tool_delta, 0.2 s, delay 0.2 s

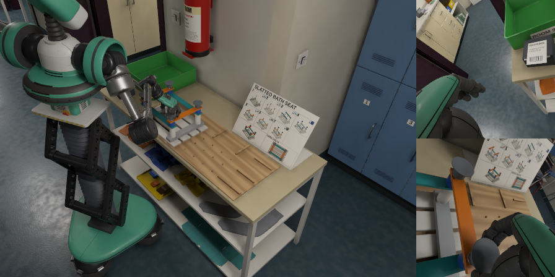R -178 1038 1405, -4 100 -4, 100 4 3, 32, tips 15 22 124, 23 71 125, 6 68 125, -10 42 56, -22 42 51. L -823 889 1700, 0 100 -1, -34 0 -94, 96, tips 15 12 123, 21 -106 124, 4 -106 125, -13 -107 122, -28 -104 102. Base. Camera 1220, 1 65 76, 100 -2 0

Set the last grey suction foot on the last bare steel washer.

R501500506500500500504t500498500i500503500m500502500r500500500l500500500 L500500500 B500500500
